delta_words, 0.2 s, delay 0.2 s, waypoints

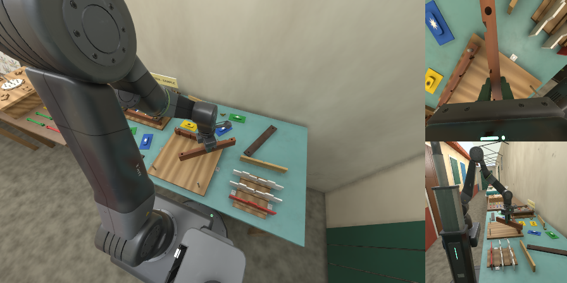R -23 580 353, 0 100 0, 32 0 -95, 19. Base. Head -68 56. Camera 710, 0 83 56, 100 0 0

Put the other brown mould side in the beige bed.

R left 92 up 14 near 63 cw 26 close 19 B500500500 E500500
